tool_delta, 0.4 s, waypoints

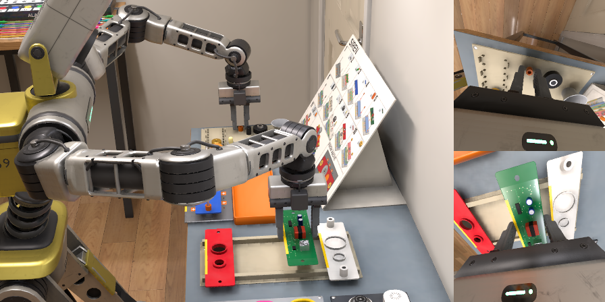R 103 853 1247, 0 100 0, 100 0 3, 57. L -4 894 1832, 0 100 -1, 100 0 3, 21. Base. Camera 912, -2 47 88, 100 5 0

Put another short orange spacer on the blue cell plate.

R500500500500500500493 L500500500500500501487 B500500500
